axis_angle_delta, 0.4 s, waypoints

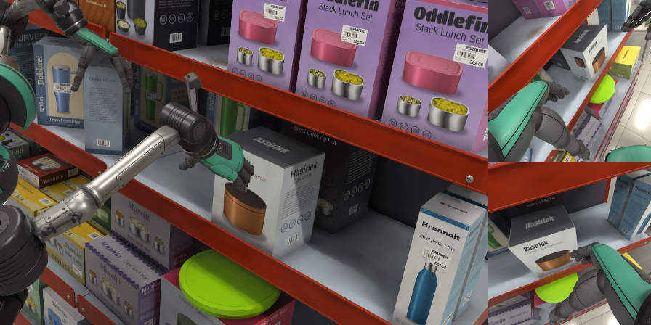R 526 -61 1355, -21 63 -75, 98 15 -14, 96, tips 15 -12 123, 21 106 124, 4 106 125, -13 107 122, -28 104 102. L 264 195 1425, 2 -23 -97, -98 -21 3, 96, tips 15 12 123, 21 -106 124, 4 -106 125, -13 -107 122, -28 -104 102. Camera 481 -1070 1832, 9 91 -41, 99 -6 10

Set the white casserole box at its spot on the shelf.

right position: 5.8 -0.5 -4.3; rotation: 0.99 0.13 -0.07 27.4; thumb: 0.0 0.0 0.0; index: 0.0 0.0 0.0
left position: 2.7 -0.2 -2.5; rotation: -0.81 0.06 0.59 11.5
